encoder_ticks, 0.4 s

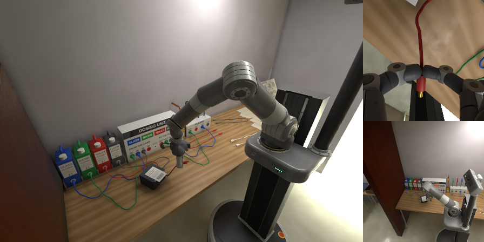R joints 4 46 -47 114 29 52 39, 393 -331 151, -10 1 -99, -64 -77 6, 0, tips 0 -15 158, 30 116 164, 0 8 161, -30 112 167. Torso joints 861. Base. Camera 816 269 841, -51 -71 -48, -81 59 -1
2095,2575,1508,3345,2378,2640,2492,0,0,-15,158,30,116,164,0,8,161,-30,112,167,861,0,0,2048

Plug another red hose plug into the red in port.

2200,2563,1570,3300,2309,2593,2264,0,0,-4,152,30,114,165,0,-9,150,-30,109,169,861,0,0,2048
